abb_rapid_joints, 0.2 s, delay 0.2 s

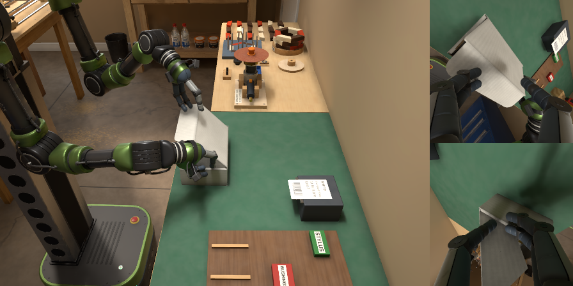R joints 12 -1 107 54 -54 140, 584 -183 90, 38 43 -82, -82 -27 -51, 14, tips 0 -17 145, 12 16 147, -12 14 146. L joints -25 7 125 18 -69 159, 534 -32 219, 36 -24 -90, 61 -68 42, 67, tips 0 43 146, 12 -42 147, -12 -42 147. Torso joints 677. Base. Camera 673 -935 813, -6 77 -64, 100 6 -3
T_ROB_R: MoveAbsJ [11.7,-1.3,106.8,53.9,-54.0,140.1], vmax, fine, tool0;
T_ROB_R: g_MoveTo 14.3;
T_ROB_R: Set_thumb [0.0,-16.6,145.4];
T_ROB_R: Set_index [11.5,16.2,146.8];
T_ROB_R: Set_middle [-11.5,13.5,145.7];
T_ROB_L: MoveAbsJ [-24.5,6.9,124.9,17.8,-69.0,159.1], vmax, fine, tool0;
T_ROB_L: g_MoveTo 67.3;
T_ROB_L: Set_thumb [0.0,42.6,145.5];
T_ROB_L: Set_index [11.5,-41.7,146.6];
T_ROB_L: Set_middle [-11.5,-41.9,146.9];
Set_torso [676.9];
Set_base [0.0,0.0,0.0];

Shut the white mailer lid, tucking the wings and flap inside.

T_ROB_R: MoveAbsJ [11.4,-1.4,106.2,54.0,-53.3,139.5], vmax, fine, tool0;
T_ROB_R: g_MoveTo 22.7;
T_ROB_R: Set_thumb [0.0,-16.8,144.9];
T_ROB_R: Set_index [11.5,16.6,146.2];
T_ROB_R: Set_middle [-11.5,31.6,150.8];
T_ROB_L: MoveAbsJ [-27.4,1.5,124.7,15.9,-63.0,159.6], vmax, fine, tool0;
T_ROB_L: g_MoveTo 67.8;
T_ROB_L: Set_thumb [0.0,43.6,145.5];
T_ROB_L: Set_index [11.5,-41.5,146.7];
T_ROB_L: Set_middle [-11.5,-42.3,146.9];
